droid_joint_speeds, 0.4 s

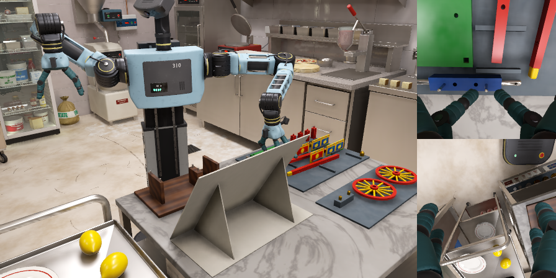R joints 44 132 -20 125 -48 97 104, 263 -394 365, 0 0 -100, 0 100 0, 112, tips 19 -66 131, 19 66 131, -19 66 131, -19 -66 131. L joints 91 80 -109 120 -102 82 64, 372 361 74, -5 13 -99, 92 38 0, 112, tips 19 92 115, 19 -93 114, -19 -18 131, -19 18 131. Torso joints 717. Base. Camera 1523 -227 645, -90 25 -37, 28 96 -2

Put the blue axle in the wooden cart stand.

[0.00, 0.00, 0.00, 0.00, 0.00, 0.00, 0.00, 0.00, 0.000, 0.000, 0.000, 0.000, 0.000, 0.000, 0.000, 0.000, 0.000, 0.000, 0.000, 0.000, -0.06, -0.04, -0.04, -0.04, -0.05, -0.08, 0.03, 0.00, 0.000, 0.000, 0.000, 0.000, 0.000, 0.000, 0.000, 0.000, 0.000, 0.000, 0.000, 0.000, 0.000, 0.000, 0.000, 0.000]
